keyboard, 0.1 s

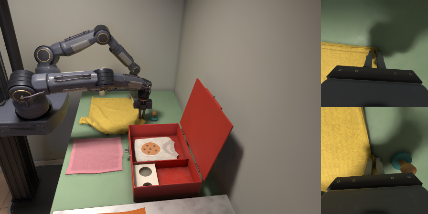R -61 797 1213, -4 100 -1, 99 4 16, 9. L -151 800 1465, -7 100 -2, 98 7 16, 12. Base. Camera 815, 4 51 86, 100 -7 0

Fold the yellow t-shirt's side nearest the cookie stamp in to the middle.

R> a2 s1 x3 L> a1 s1 x4
